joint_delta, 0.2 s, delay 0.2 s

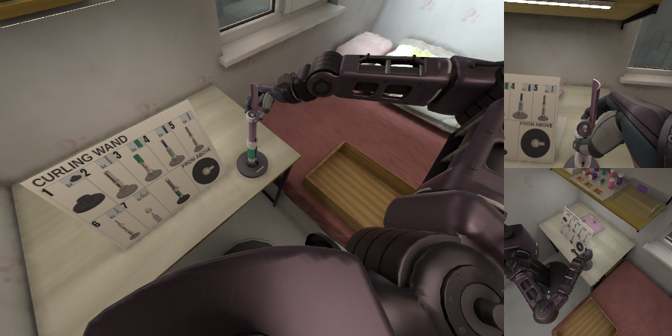R joints 105 62 -109 120 85 -33 61, 471 -91 1028, -14 57 -81, 97 23 0, 28, tips 13 17 104, 20 57 105, 5 59 105, -9 35 47, -18 35 43. Torso joints 656. Base. Camera 116 -16 1360, 49 -10 -87, -20 -98 0

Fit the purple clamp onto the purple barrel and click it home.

R438492478490412553533485t501516497i499491498m500492498r500500500l501499500 B500500500
